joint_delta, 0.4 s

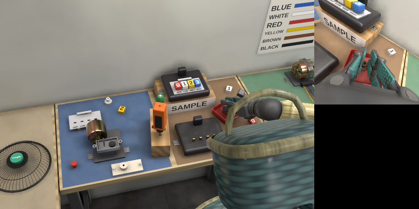R joints 98 76 66 123 34 32 60, 746 -340 906, 78 27 -57, 33 -94 1, 15. Torso joints 616. Camera -137 248 1950, 66 -21 -72, -29 -96 1

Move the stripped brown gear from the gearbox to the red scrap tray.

R491498498496486495511485
